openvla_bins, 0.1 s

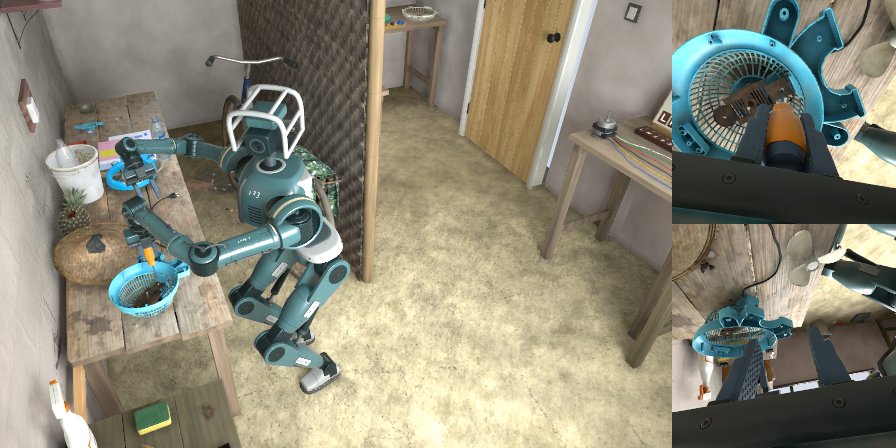R -690 -96 1917, 42 91 6, 80 -40 45, 46. L -637 106 1754, -2 76 65, 86 -32 40, 28. Base. Camera 1349, -1 -79 -62

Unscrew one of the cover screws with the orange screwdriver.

128 128 128 128 128 128 106 128 123 124 128 128 128 0 128 128 128
